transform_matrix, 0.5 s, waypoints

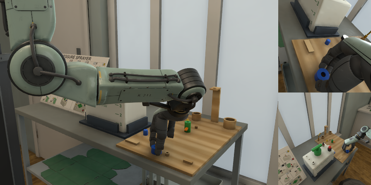R 303 246 31, -17 -3 -98, -13 99 0, 26, tips 20 34 149, 31 80 150, 8 79 150, -13 49 76. Base. Camera 301 -458 385, -7 97 -24, 100 7 -1
matrix: -0.976 -0.130 -0.172 0.303 -0.128 0.991 -0.025 0.246 0.174 -0.003 -0.985 0.031; gripper: 0.026; thumb: 0.020 0.034 0.149; index: 0.031 0.080 0.150; middle: 0.008 0.079 0.150; ring: -0.013 0.049 0.076
base: 0.000 0.000 0.000

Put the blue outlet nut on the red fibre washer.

matrix: -0.976 -0.130 -0.172 0.303 -0.128 0.991 -0.025 0.247 0.174 -0.003 -0.985 0.039; gripper: 0.011; thumb: 0.021 0.046 0.146; index: 0.030 0.075 0.149; middle: 0.008 0.072 0.148; ring: -0.013 0.050 0.070
